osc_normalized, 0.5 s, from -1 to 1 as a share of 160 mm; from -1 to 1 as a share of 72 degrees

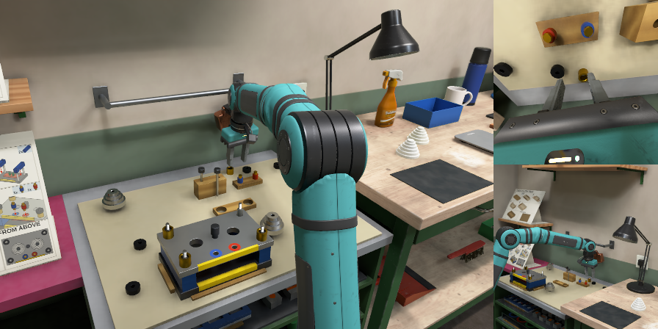R 716 -493 64, 16 -7 -98, 25 97 -3, 44. Camera 8 333 601, 56 -69 -45, -77 -64 4

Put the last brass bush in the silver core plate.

[0.073, 0.030, -0.005, 0.015, -0.018, -0.048, 0.20]
